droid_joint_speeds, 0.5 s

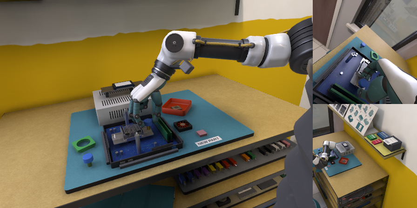R joints -3 39 103 58 -65 -32, 416 -357 68, 0 -1 -100, 80 60 -1, 29, tips 15 25 125, 24 68 125, 6 68 125, -10 40 66, -22 39 59. Torso joints 455. Base. Camera 234 118 356, 28 -86 -42, -96 -27 -7

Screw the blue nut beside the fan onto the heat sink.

[0.81, -0.33, -0.86, 0.10, -1.39, -2.00, 0.69, 0.000, 0.000, 0.000, 0.000, 0.001, 0.000, 0.000, 0.000, 0.000, 0.000, 0.000, 0.000, 0.000, 0.000, 0.000, 0.000, 0.000, 0.000, 0.000]
